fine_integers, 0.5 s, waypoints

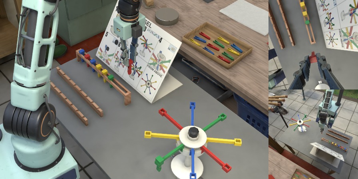R 474 172 260, 0 0 -100, 100 7 0, 20. Base. Camera -121 -688 1152, 41 57 -71, 82 -58 0
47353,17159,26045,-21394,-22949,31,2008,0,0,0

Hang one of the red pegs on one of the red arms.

47679,-1693,29206,-21389,-22914,39,29,4,16,0
